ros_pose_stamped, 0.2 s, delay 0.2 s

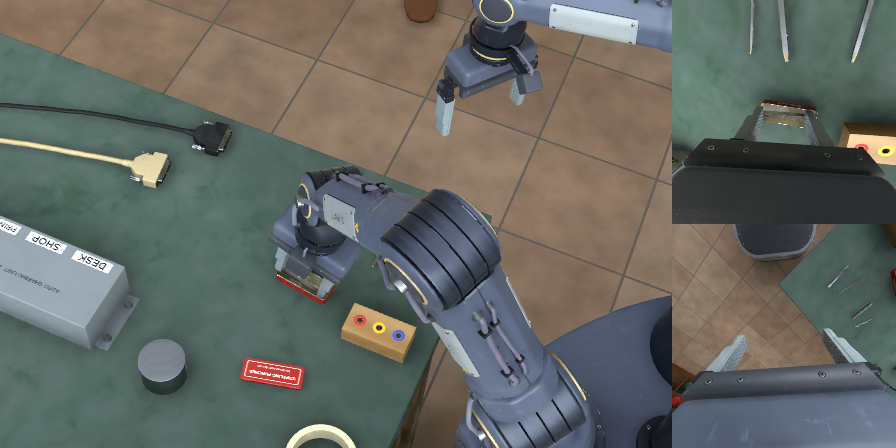R 445 26 175, 0 0 -100, 0 100 0, 110. L 405 318 21, 16 9 -98, -85 -49 -19, 59. Camera -312 712 1340, 48 -30 -82, -48 -88 4
right_pose: {position: {x: 0.4451, y: 0.0256, z: 0.1753}, orientation: {x: 0.000, y: -1.000, z: 0.001, w: 0.001}}
right_gripper: {position: 0.1100}
left_pose: {position: {x: 0.4053, y: 0.3179, z: 0.0214}, orientation: {x: -0.860, y: 0.501, z: -0.048, w: 0.080}}
left_gripper: {position: 0.0586}

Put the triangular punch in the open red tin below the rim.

right_pose: {position: {x: 0.4450, y: 0.0255, z: 0.1753}, orientation: {x: 0.000, y: -1.000, z: 0.000, w: 0.001}}
left_pose: {position: {x: 0.4055, y: 0.3176, z: 0.0206}, orientation: {x: -0.860, y: 0.501, z: -0.048, w: 0.080}}
left_gripper: {position: 0.0736}
